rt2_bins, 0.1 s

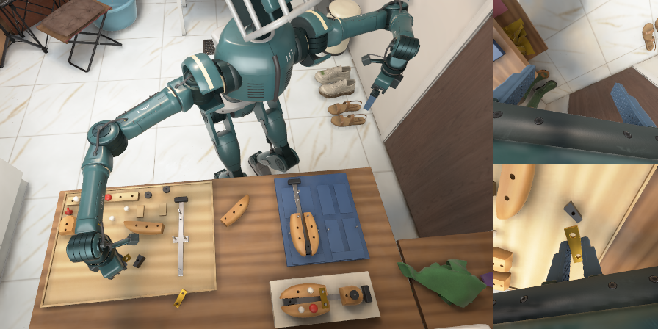R 366 -671 880, -1 0 -100, 99 13 -1, 17. L 318 322 981, -1 0 -100, -39 92 0, 110. Base. Camera 666 -434 1756, -39 25 -89, 51 86 2

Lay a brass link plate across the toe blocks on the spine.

0 131 140 128 128 128 124 254 128 128 128 128 128 128 0 128 128 128
